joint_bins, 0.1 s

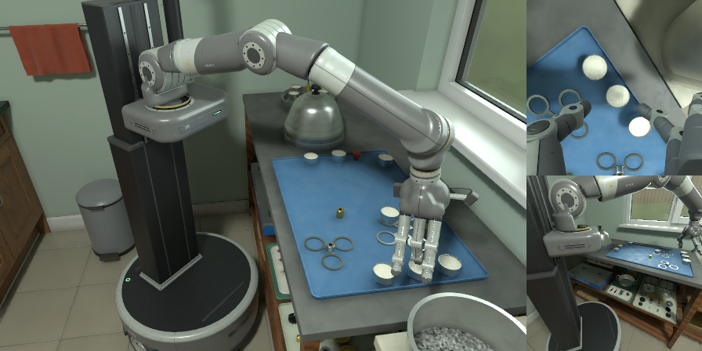R joints 0 67 9 47 -27 66 71, 852 48 882, 17 2 -99, 13 -99 0, 73, tips 0 -49 176, 30 120 161, 0 47 178, -30 120 161. Torso joints 780. Base. Camera 980 -709 1508, -52 66 -54, 79 61 -2

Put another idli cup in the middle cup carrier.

128 132 128 123 128 129 126 124 128 128 128 128 128 128 128 128 128 128 128 128 128 128 128 128
